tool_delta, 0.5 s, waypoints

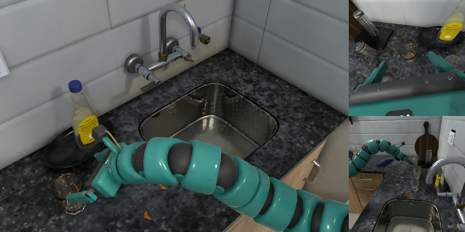R -197 628 431, -72 64 27, 35 0 94, 110. Camera 806, 0 71 71, 100 0 0

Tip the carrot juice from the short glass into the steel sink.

done
